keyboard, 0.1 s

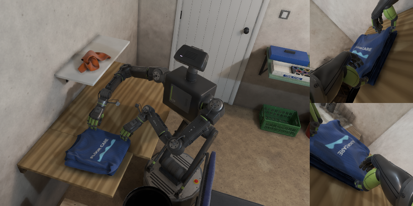R -294 1237 1179, -13 97 -19, -33 -22 -92, 41, tips 15 19 124, 21 74 125, 4 75 126, -12 75 121, -28 77 110. L -94 1240 1109, -20 97 -14, 81 24 54, 41, tips 15 -19 124, 21 -75 125, 4 -75 125, -13 -75 122, -27 -77 109. Base. Camera 1327, 5 65 76, 100 -7 0

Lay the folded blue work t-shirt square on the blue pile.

R> f4 s1 L> f3
